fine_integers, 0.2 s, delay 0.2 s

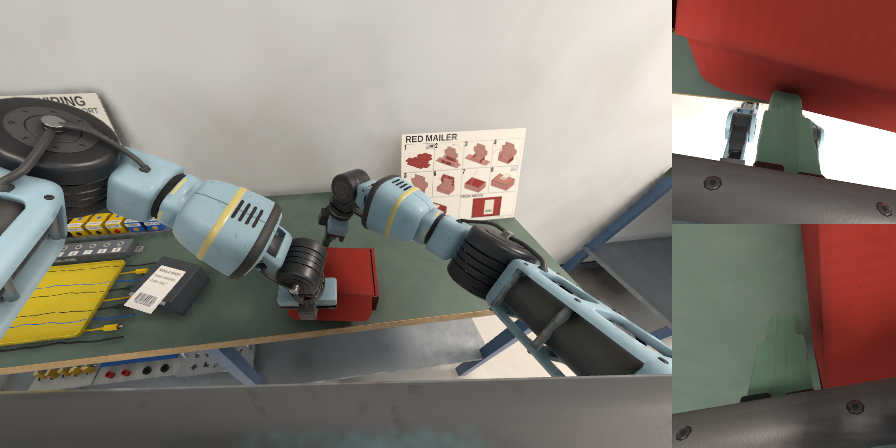R 554 17 65, 0 31 -95, -100 0 -1, 0. L 348 47 61, 10 0 -100, -1 -100 0, 0. Base. Head -1 45. Camera 103 -2 589, 71 -2 -71, -2 -100 0
55370,1720,6549,-20493,20485,3206,0,34836,4714,6130,31363,-103,1496,0,0,0,0,-224,7843

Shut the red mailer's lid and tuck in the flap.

55394,1724,6509,-20494,20486,3215,3,34668,4815,2226,31386,-115,1205,4,-3,-14,0,-243,7840
